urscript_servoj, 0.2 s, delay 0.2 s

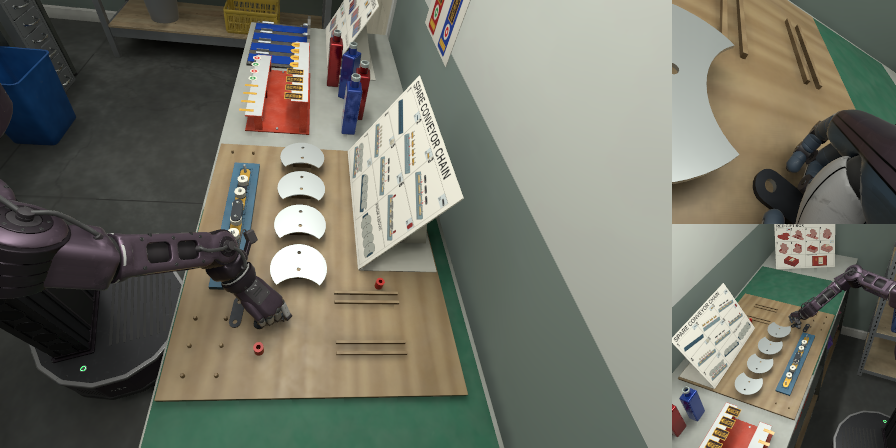R joints 79 56 -119 80 41 -50 109, 532 -409 832, 4 2 -100, 64 -77 1, 20, tips 13 17 90, 14 62 91, 5 36 62, -8 33 55, -18 33 50. Torso joints 710. Base. Camera 500 -714 1527, 27 56 -78, 95 -31 11
servoj([1.3861, 0.9855, -2.0838, 1.3992, 0.7159, -0.8751, 1.9026])
rq_move(193)
set_thumb([0.013, 0.017, 0.090])
set_index([0.014, 0.062, 0.091])
set_middle([0.005, 0.036, 0.062])
set_ring([-0.008, 0.033, 0.055])
set_little([-0.018, 0.033, 0.050])
set_torso([0.710])
set_base([0.000, 0.000, 0.0000])

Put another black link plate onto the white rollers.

rq_move(220)
set_thumb([0.014, 0.022, 0.090])
set_index([0.014, 0.054, 0.091])
set_ring([-0.009, 0.033, 0.055])
set_base([0.000, 0.000, 0.0001])
